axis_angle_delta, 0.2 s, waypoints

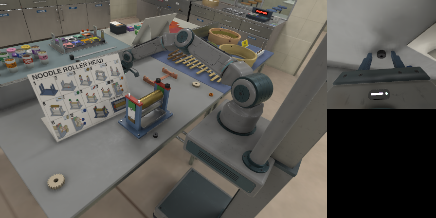R 812 28 16, 37 20 -91, -49 87 0, 56. Base. Camera -50 713 717, 44 -64 -63, -76 -64 12

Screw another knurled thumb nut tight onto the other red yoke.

position: 0.0 0.0 0.1; gripper: 1.6
base: 0.0 0.0 0.0
